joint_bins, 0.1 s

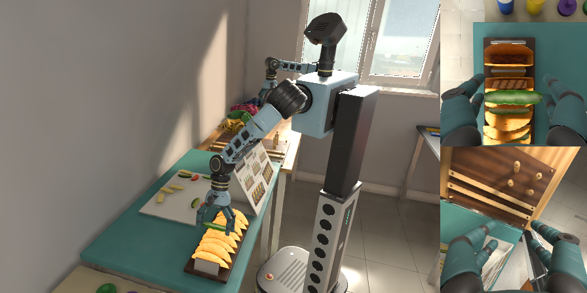R joints 91 52 -81 108 -87 99 8, 454 -199 1148, 0 0 -100, -67 -74 0, 53, tips 19 -35 131, 19 35 131, -19 35 131, -19 -35 131. L joints 53 129 -109 114 -114 42 25, 78 631 949, -14 31 -94, 92 40 0, 92, tips 19 55 132, 19 -53 132, -19 -60 131, -19 59 130. Torso joints 825. Base. Camera -494 1212 1629, 62 -66 -42, -72 -69 1

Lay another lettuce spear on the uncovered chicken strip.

128 128 128 128 128 128 128 122 128 128 128 128 128 128 128 128 128 128 128 128 130 129 127 128 128 129 127 209 128 128 128 128 128 128 128 128 128 128 128 128 128 128 128 128
